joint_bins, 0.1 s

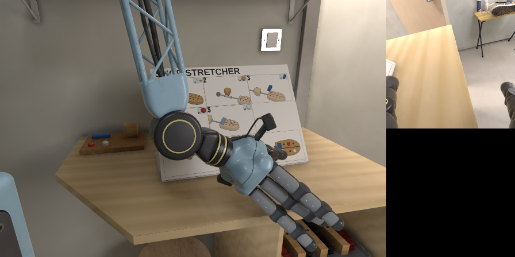R joints 8 54 -16 130 -124 54 -63, 518 -413 52, 17 -87 -46, -97 -6 -24, 152, tips 0 -93 176, 30 123 158, 0 90 178, -30 123 158. Torso joints 629. Base. Camera 68 -206 318, 95 1 -31, 0 -100 -1

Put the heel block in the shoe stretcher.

129 122 126 130 122 122 122 255 128 130 128 128 128 128 128 126 128 128 128 128 128 128 128 128
